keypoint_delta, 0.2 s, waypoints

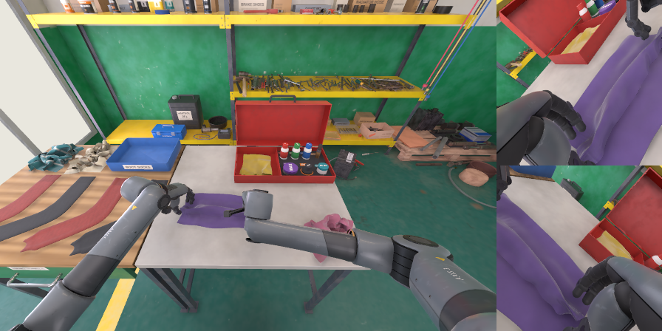R 1 605 407, 0 100 1, -10 -1 100, 41, tips 17 18 123, 26 75 125, 6 75 125, -13 40 67. L -251 604 433, -1 100 1, -47 0 -88, 41, tips 17 -18 124, 26 -75 125, 6 -75 125, -13 -40 67. Base. Head 0 42. Camera 1462, 0 67 74, 100 0 0

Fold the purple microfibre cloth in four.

R497499502503499496503499505t500500500i500500500m500501500r500500500 L501499501500499495502499504t500500499i500500500m500500500r500500500 B500500500 E499500
